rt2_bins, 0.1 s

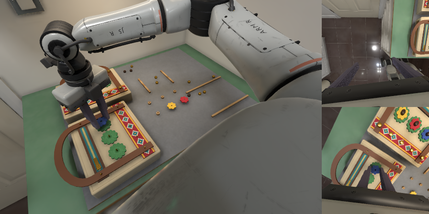R 482 -105 90, 0 0 -100, 29 -96 0, 32. L 380 300 247, 0 0 -100, 0 -100 0, 128. Base. Head -41 48. Camera 129 -52 489, 50 -44 -75, -66 -75 0

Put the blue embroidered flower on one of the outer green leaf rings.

0 127 127 127 131 128 128 255 128 128 128 128 128 128 0 128 128 128 128 128
